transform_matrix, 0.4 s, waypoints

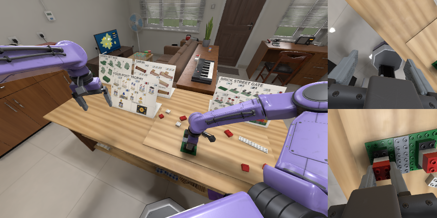R 393 -249 71, 0 0 -100, 85 -53 0, 31. L 560 177 334, 0 0 -100, 0 -100 0, 94. Base. Camera 129 -21 671, 69 -18 -70, -25 -97 0
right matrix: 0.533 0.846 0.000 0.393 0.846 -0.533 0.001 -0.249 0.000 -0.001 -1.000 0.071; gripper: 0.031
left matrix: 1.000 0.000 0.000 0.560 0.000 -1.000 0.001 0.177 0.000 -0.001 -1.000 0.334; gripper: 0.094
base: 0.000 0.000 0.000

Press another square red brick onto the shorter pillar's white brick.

right matrix: 0.535 0.845 -0.001 0.393 0.845 -0.535 0.001 -0.249 0.000 -0.001 -1.000 0.071; gripper: 0.045
left matrix: 1.000 0.000 0.000 0.560 0.000 -1.000 0.000 0.178 0.000 0.000 -1.000 0.335
